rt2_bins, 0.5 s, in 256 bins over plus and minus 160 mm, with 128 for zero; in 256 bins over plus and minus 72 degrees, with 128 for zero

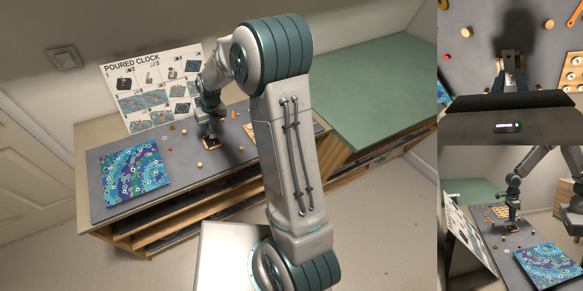R 517 223 91, -1 0 -100, 49 -87 0, 23. Base. Camera -3 156 696, 59 4 -80, 7 -100 0

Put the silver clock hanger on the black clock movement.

0 129 128 107 128 127 128 220 128 128 128
